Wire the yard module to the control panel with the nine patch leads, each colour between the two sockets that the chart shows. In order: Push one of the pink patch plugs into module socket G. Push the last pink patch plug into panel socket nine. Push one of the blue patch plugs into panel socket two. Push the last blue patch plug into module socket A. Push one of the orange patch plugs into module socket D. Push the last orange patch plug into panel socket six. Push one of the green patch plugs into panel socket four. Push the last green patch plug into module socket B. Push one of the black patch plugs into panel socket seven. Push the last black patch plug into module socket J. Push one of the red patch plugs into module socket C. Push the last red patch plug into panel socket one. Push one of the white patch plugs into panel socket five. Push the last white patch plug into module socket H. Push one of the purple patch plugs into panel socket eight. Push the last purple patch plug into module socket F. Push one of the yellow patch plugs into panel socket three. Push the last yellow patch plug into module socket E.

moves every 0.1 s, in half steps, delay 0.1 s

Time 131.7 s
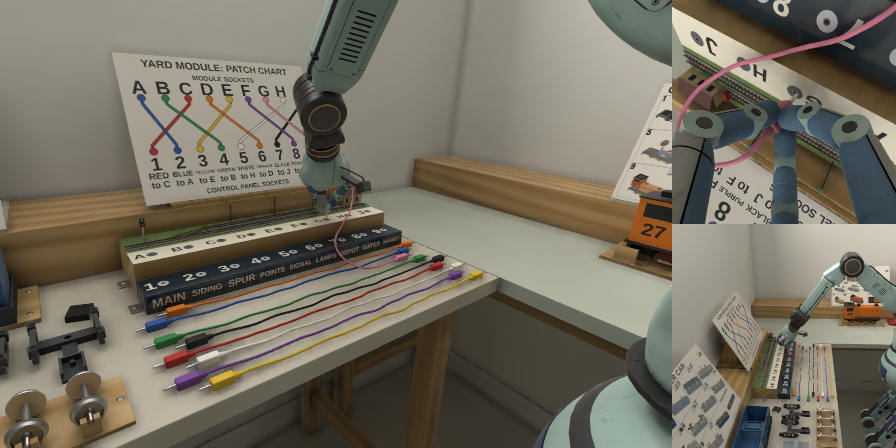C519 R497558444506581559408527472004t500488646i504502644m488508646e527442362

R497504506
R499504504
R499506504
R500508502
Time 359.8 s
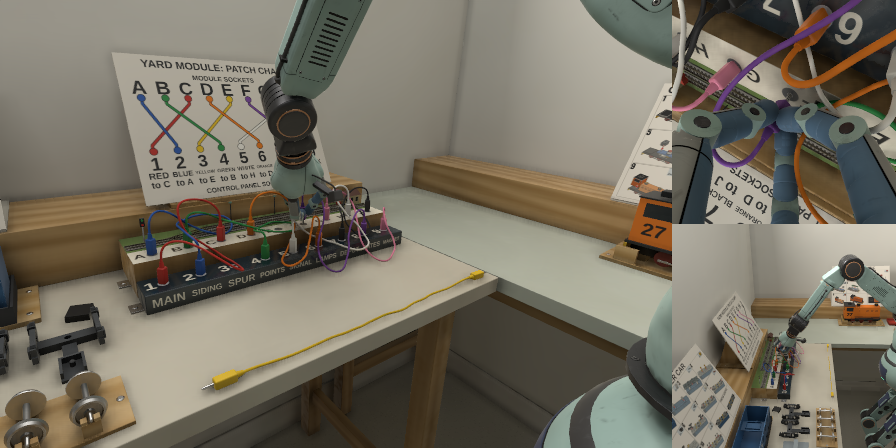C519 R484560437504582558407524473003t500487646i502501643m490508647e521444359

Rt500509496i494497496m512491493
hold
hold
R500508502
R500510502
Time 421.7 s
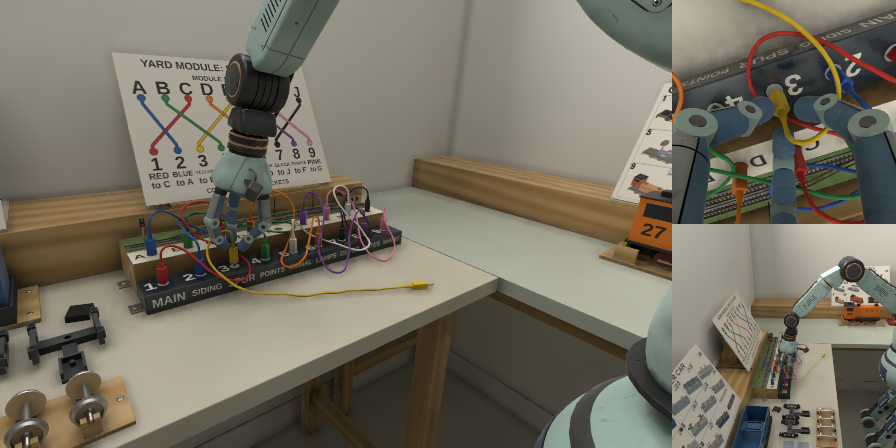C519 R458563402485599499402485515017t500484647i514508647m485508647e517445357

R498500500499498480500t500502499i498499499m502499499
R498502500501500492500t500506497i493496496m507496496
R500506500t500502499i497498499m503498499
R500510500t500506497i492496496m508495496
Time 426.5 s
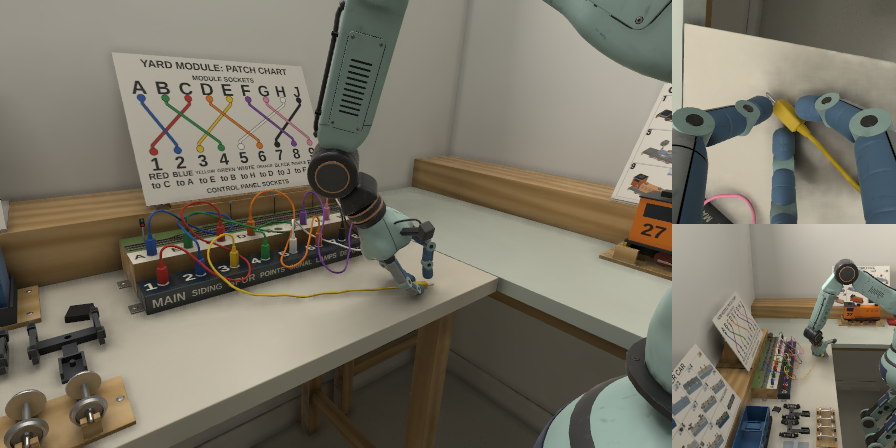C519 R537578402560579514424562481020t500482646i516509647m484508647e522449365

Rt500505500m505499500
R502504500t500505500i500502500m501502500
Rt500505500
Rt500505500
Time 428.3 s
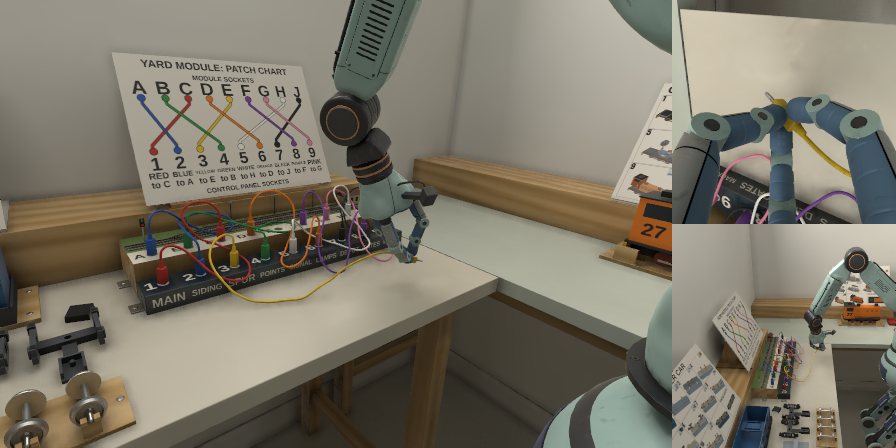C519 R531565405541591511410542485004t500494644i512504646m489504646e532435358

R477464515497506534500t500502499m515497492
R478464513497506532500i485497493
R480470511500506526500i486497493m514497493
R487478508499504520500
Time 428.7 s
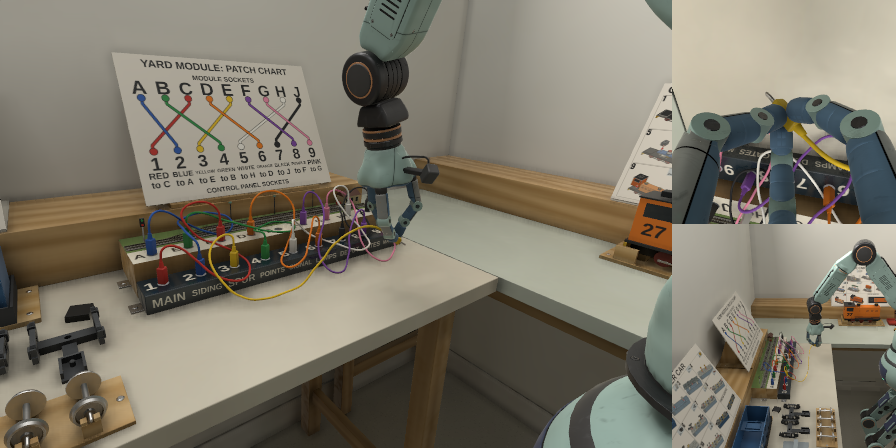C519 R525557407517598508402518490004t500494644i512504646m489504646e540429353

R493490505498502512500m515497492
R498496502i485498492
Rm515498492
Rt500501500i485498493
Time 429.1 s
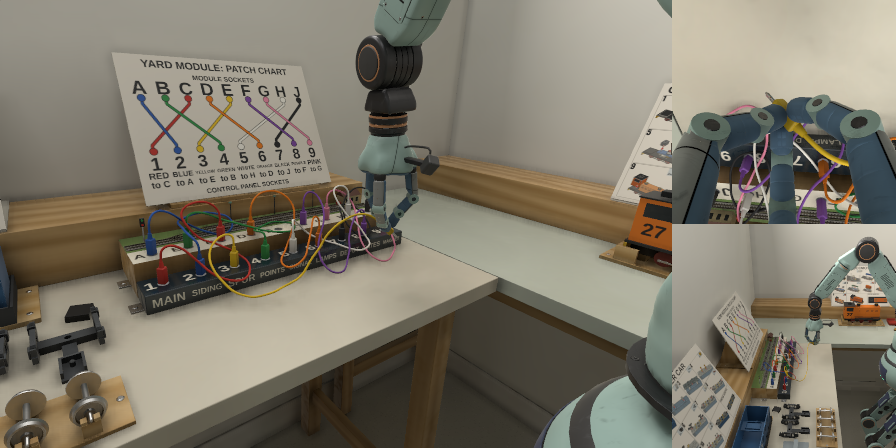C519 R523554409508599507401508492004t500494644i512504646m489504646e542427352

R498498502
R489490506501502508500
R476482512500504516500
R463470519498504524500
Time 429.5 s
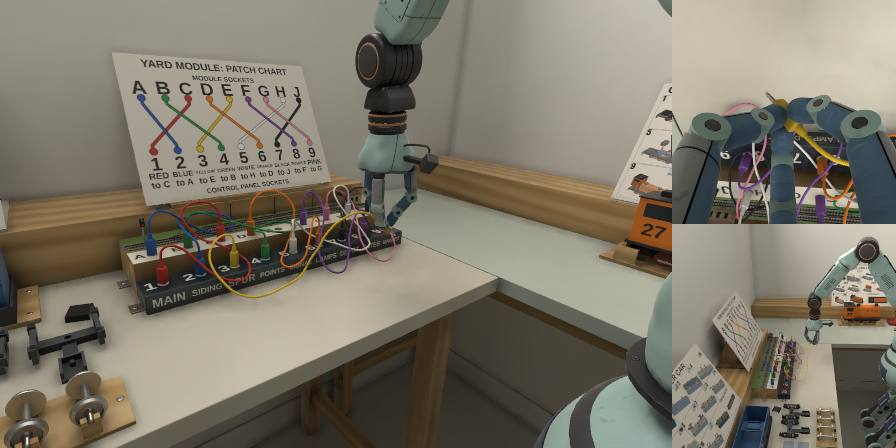C519 R522553409506600507400506492005t500494644i512505646m489505646e543426351

R454464523499506530500i485497492
R445462528499508534500t500499500
R441466529498508536500m516498492
R439472531498506536500i484498492
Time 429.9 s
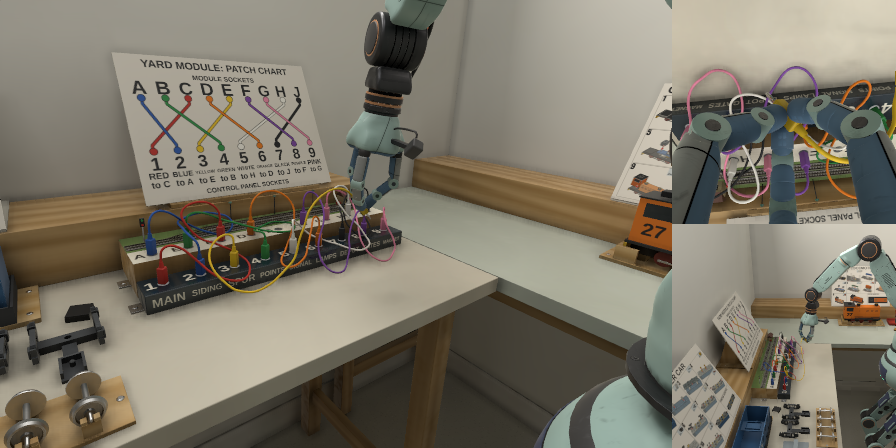C519 R511546414485599506401485497005t500494644i512505646m489505646e545425351

R439480531498506536500
R436488533498508536500
R434494534498508536500
R432498534498508536500
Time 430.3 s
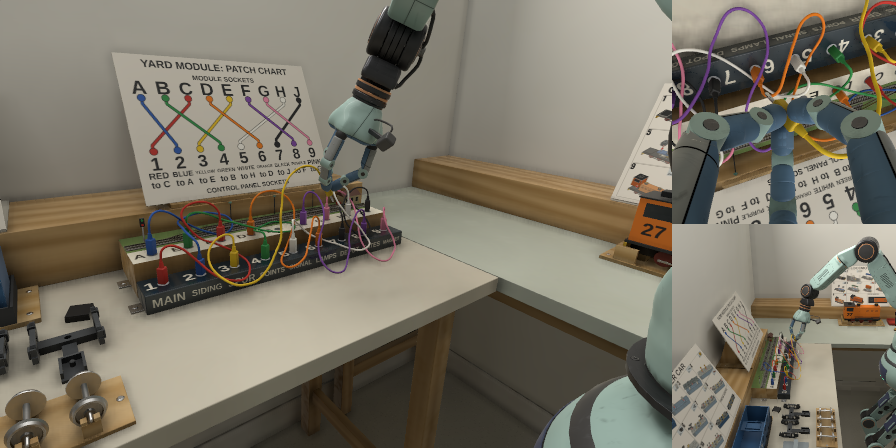C519 R496541421460591506408460503005t500493644i511505646m489505646e545428354

R432504532498508538500
R441518529500506536500
R452534525501506531500
R470554514498506524500
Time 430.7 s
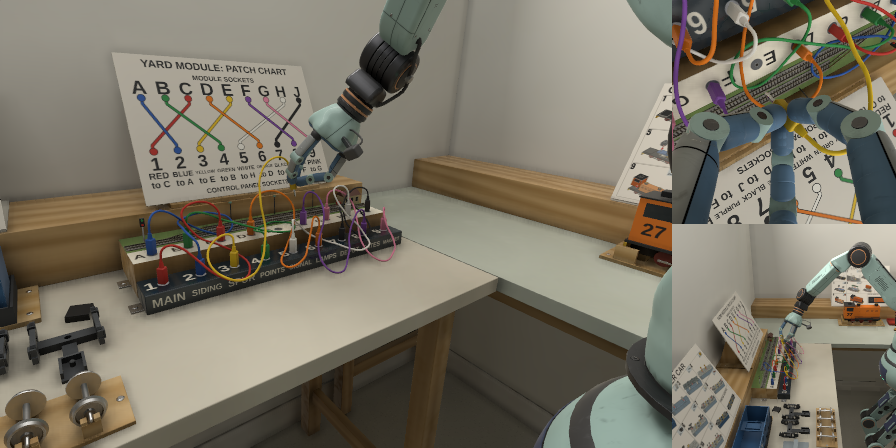C519 R481541428438578508422437508005t500493644i511505646m489505646e543434362

R485566506500504516500
R496558501501502508500
R500542498t500505497i488495493m512494493
R500524498500500502500
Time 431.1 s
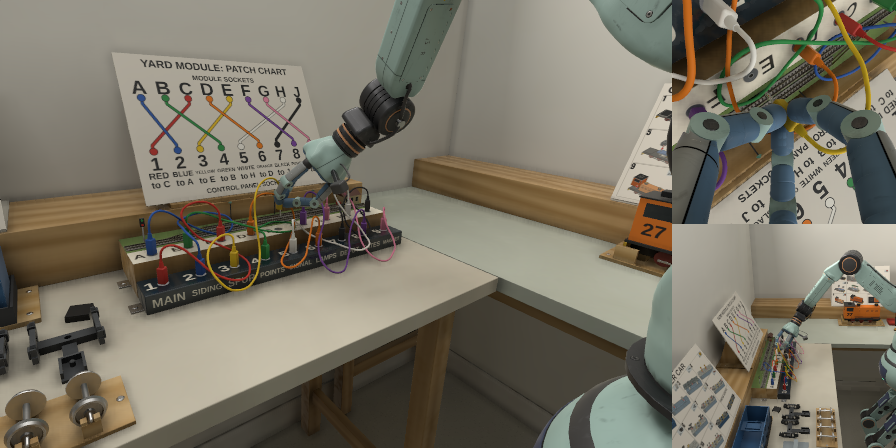C519 R477553430429570510431429510005t500493644i511505646m489505646e540443370

hold
Rt500504498
hold
hold
R500506500501500496500
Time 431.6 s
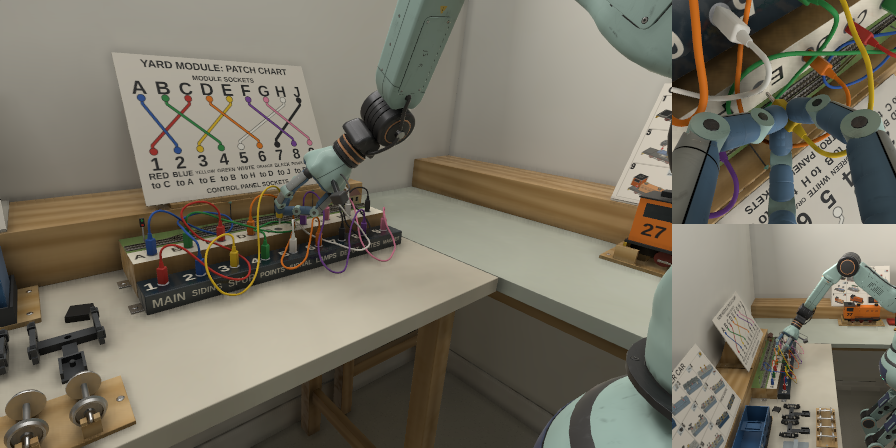C519 R477556430429569510431428510004t500494643i512504646m489504646e540445372

R498512502501500492500
R497512504
R497508504
R497506504
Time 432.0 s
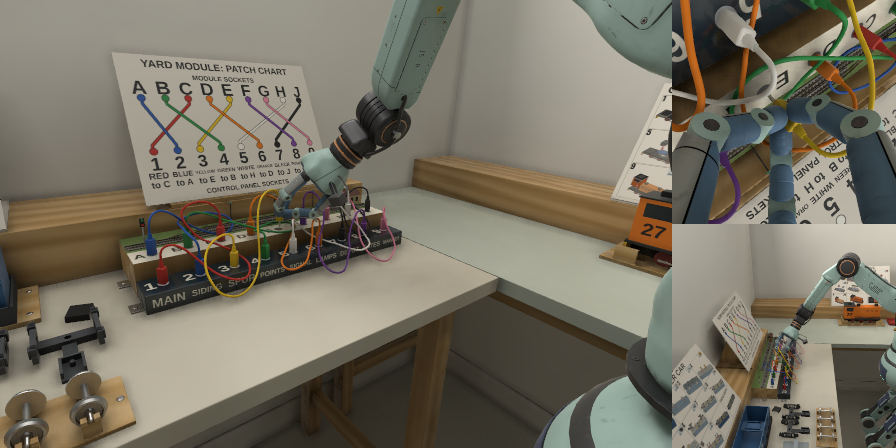C519 R476558430431572510429430510004t500494643i512504646m489504646e539446372

R495506503
R497506504
R497506504
R500506502
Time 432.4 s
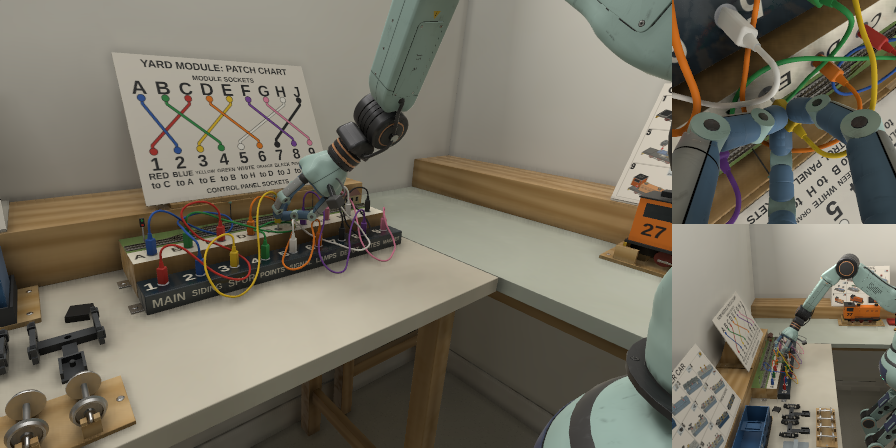C519 R475559431431572510429431510004t500494643i512504646m489504646e538447373

R500508500
R500512500
R498512500
hold
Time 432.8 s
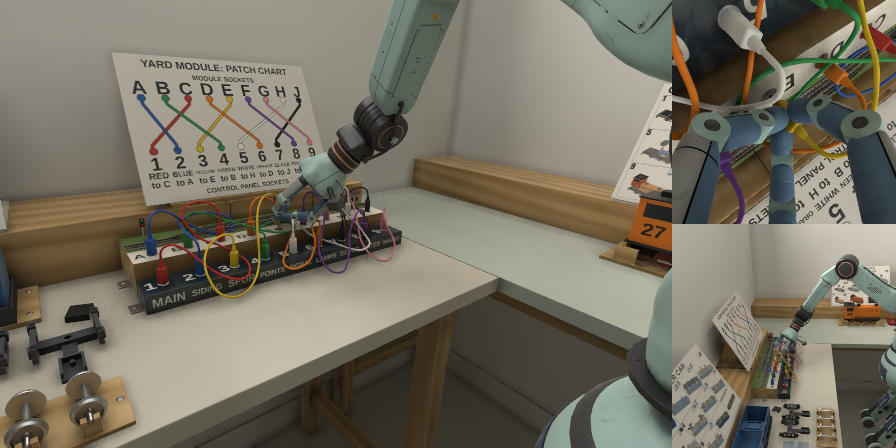C519 R475560431431572510429430510004t500495643i511505646m489504646e538448373

hold
R500504500
hold
Ri488495494
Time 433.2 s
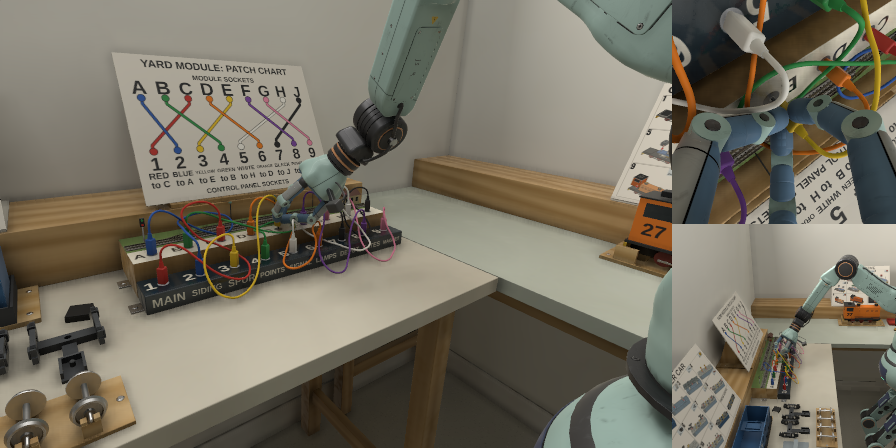C519 R475561431431572510429431510004t500495643i512505646m489504646e538448374

R500502500t500499500i491497496m509497495
R498498500500500498500t500493502i498500499m502501499
R496494499498500488500t500489503i503503500m497504500
R494490499496500475500t500489503i503504501m497505501
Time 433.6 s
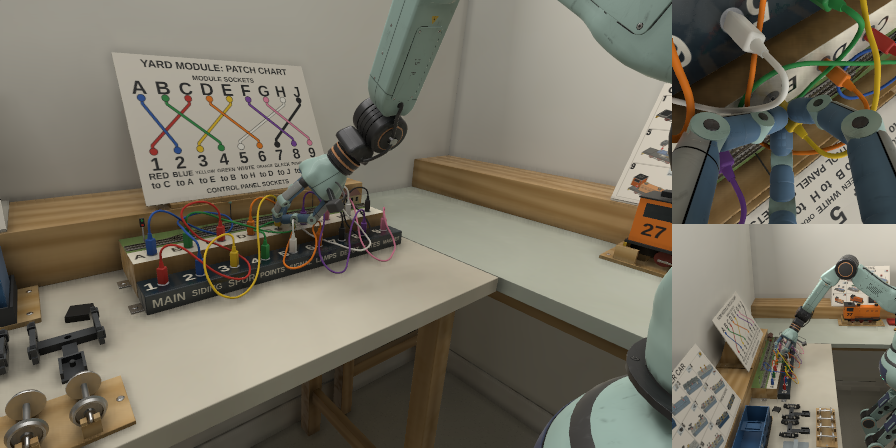C519 R475561431432572510428431510005t500493644i512505646m488504646e538448373

R492488501495500469500t500491503i503504501
R494488501493500467500t500494502i501502501m498503501
R492488501495500467500t500499500m499501500
R491488503495500465500t500501499
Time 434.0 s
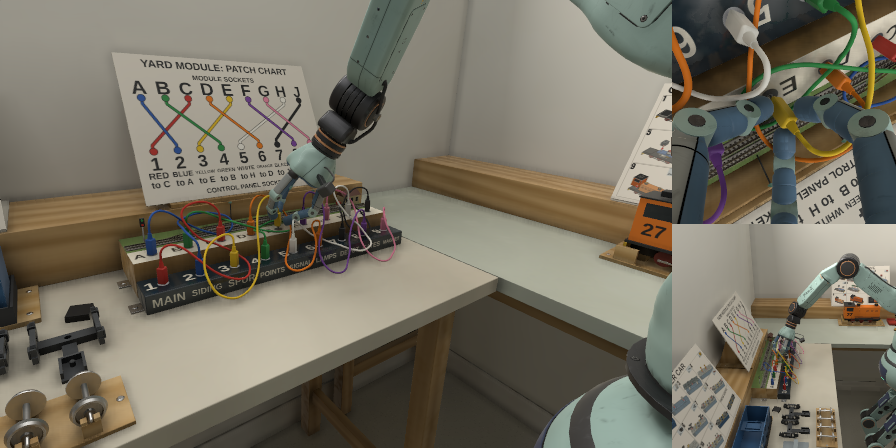C519 R474559431452587506414451512020t500481647i515509647m485509647e533445369

R492490501495500465500t500502499m500499500
R494490501495502465500
R494492501493502467500
R493492503493500467500t500505500i495497500m505498500
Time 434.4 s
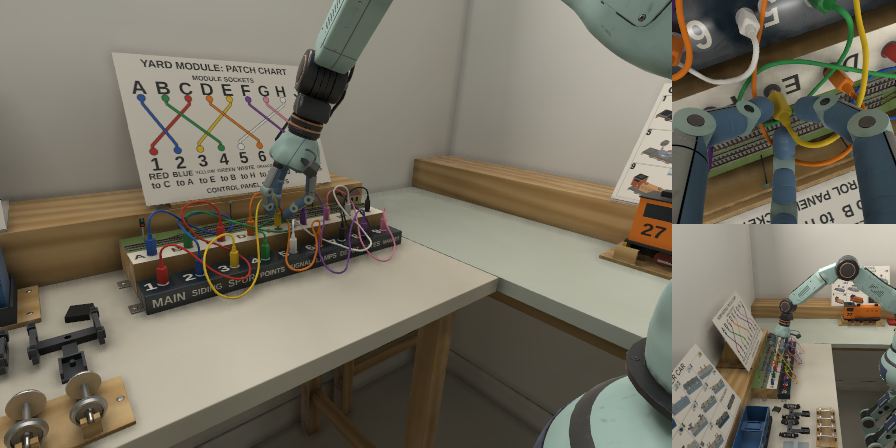C519 R473556431476597503404475514019t500483646i515509647m485508647e527448368

R494494501495500467500m505498500
R494496501497500469500t500505500i495497500m505497500
R498500500497500479500t500501500i497498499m503498499
R500504500t500506498i492495496m508495496
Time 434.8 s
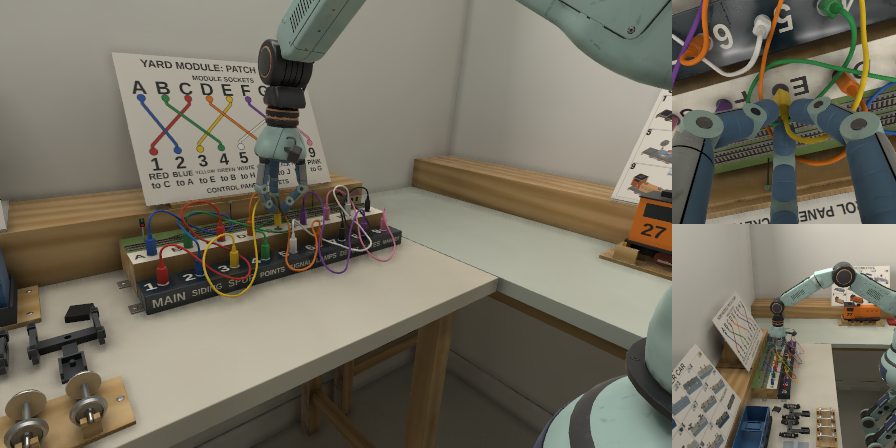C519 R473555431497600500401497514009t500487646i511506647m489506647e521454369

R502506500t500502499i496497498m504498498
R500510500t500506497i492495495m508496495
R500514498t500507496i489494494m510495494
R500520498
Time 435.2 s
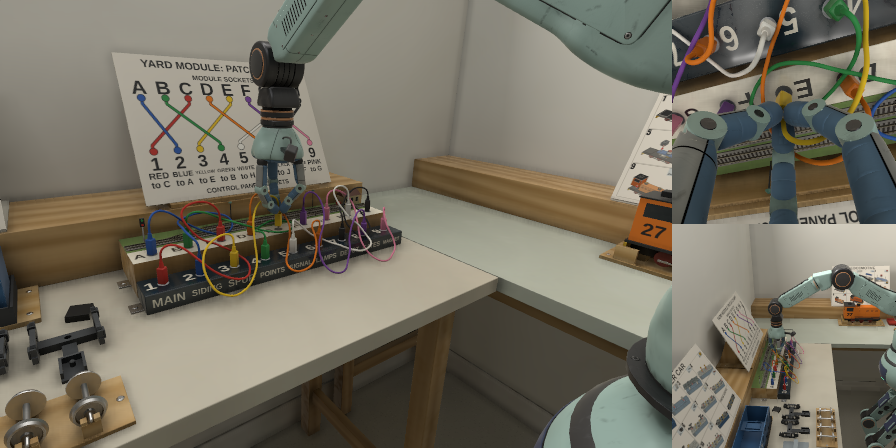C519 R473556431500600499401500514002t500490645i508504645m492504645e520456369

R500522500t500509496i488494493m512494493
R502526500t500510495i486493492m514493492
R502524498
R502520498i486493492
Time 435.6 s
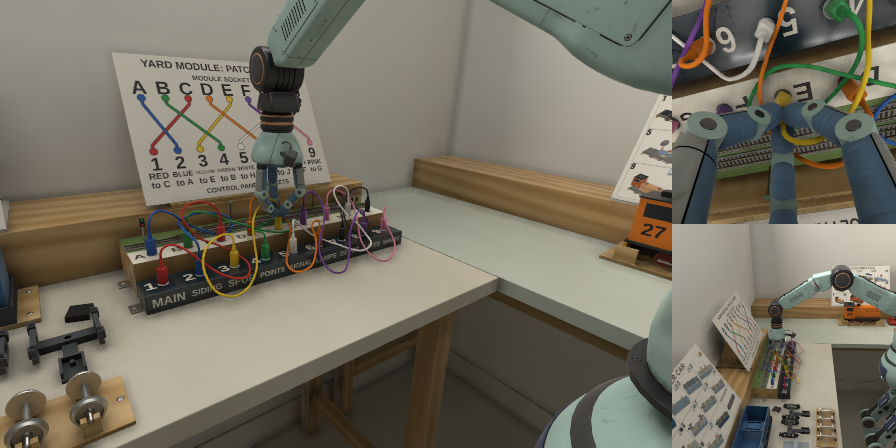C519 R473558431500600500401500514001t500491645i507503645m492503645e520456370

hold
hold
R500510498t500508496i488494493m512494493
R500500498t500501498i496499497m504499497
R502492498t500494501i506504501m495504501
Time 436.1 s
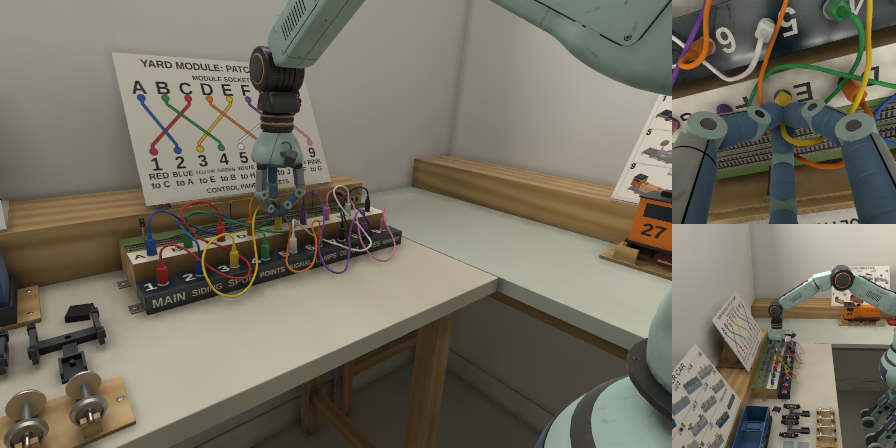C519 R473558431500600500401500514001t500491645i507503645m492503645e520456369

R502482498t500491502i509506502m492506502
R502462498t500491502i510506502m491506502
R503446494t500495501i506503501m495503501
R510430485502500500500t500499500i502501500
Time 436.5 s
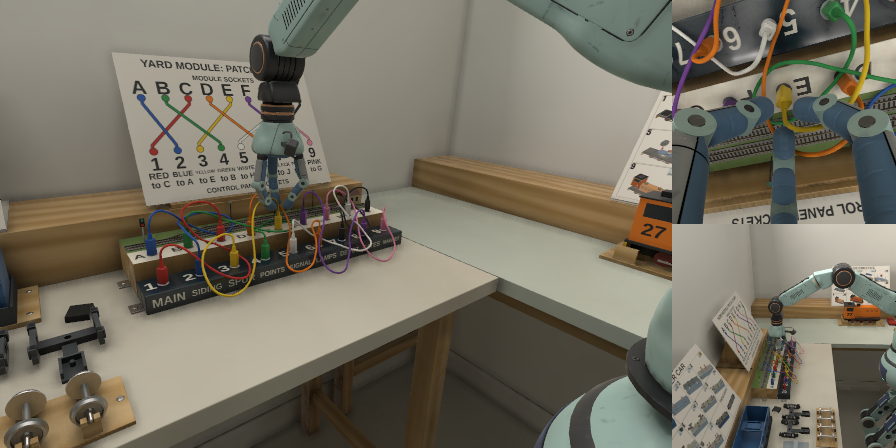C519 R473552431500600500401500514020t500482647i516509646m485509646e521454368

R518424472t500495500i505503500m495503500
R531434454t500488500i510506500m490506500
R544448440t500489500
R551458433
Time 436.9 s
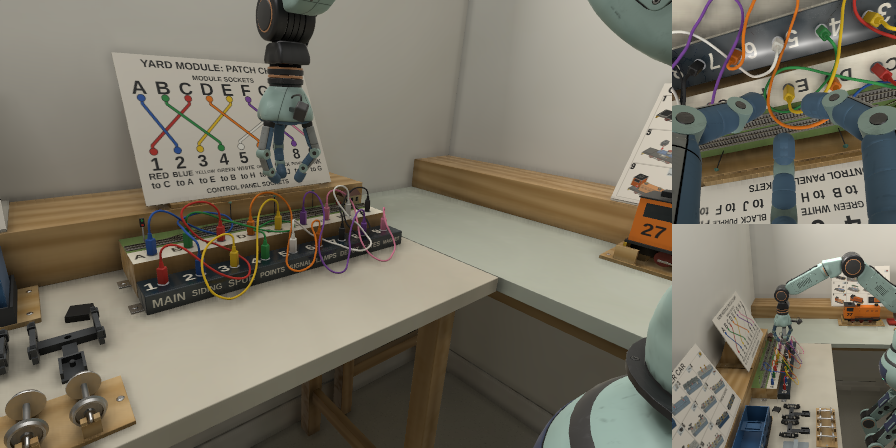C519 R479537423499600501401499514036t500473647i522513646m478513646e526441361

R553468429498500500500
R554470427
R553470429
R551472431
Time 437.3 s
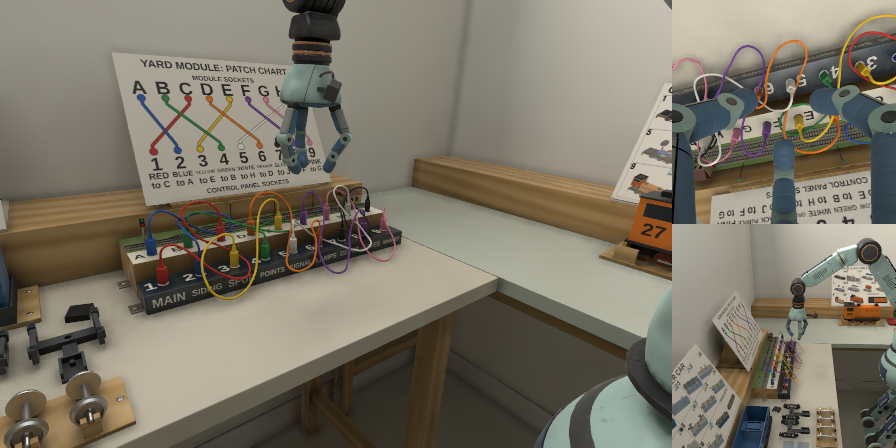C519 R491530408499600501401499514045t500469647i526515646m474515646e536427348

R546476436
R536480451
R526486465
R513494482
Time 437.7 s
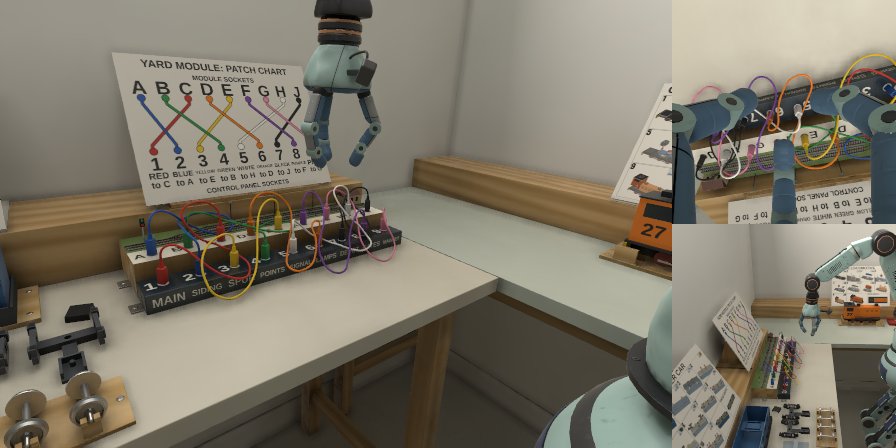C519 R500524395499600501401499514045t500469647i526515646m474515646e546417334

hold
R500500500
hold
hold
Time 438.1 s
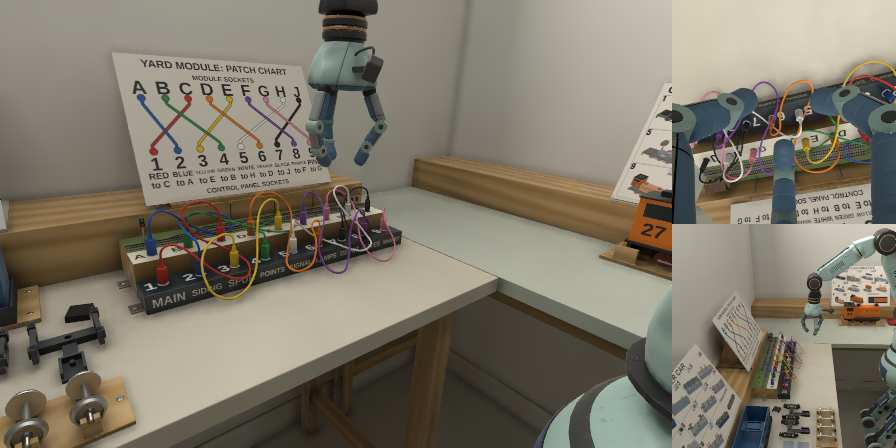C519 R501524394499600500401499514045t500469647i526515646m474515646e546417334

hold
hold
hold
hold
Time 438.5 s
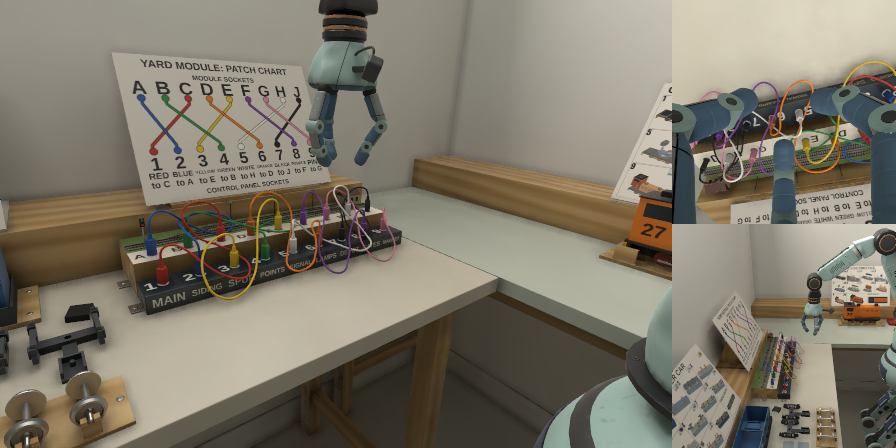C519 R501524394499600500401499514045t500469647i526515646m474515646e546417334

hold
hold
hold
hold
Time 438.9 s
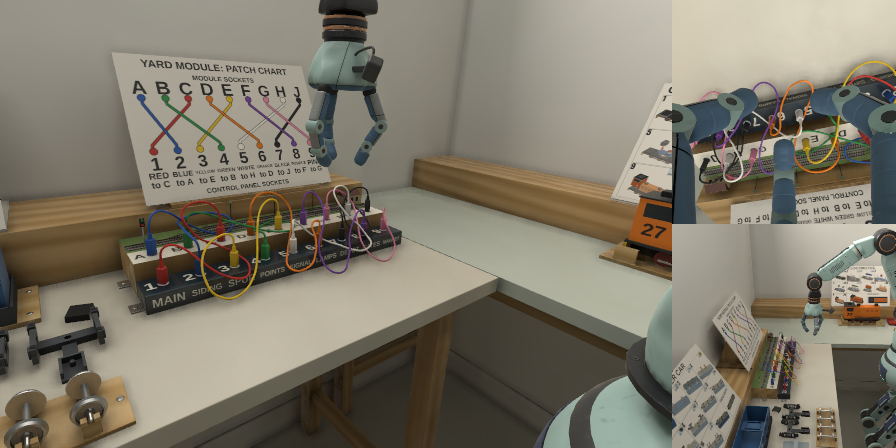C519 R501524394499600500401499514045t500469647i526515646m474515646e546417334

done
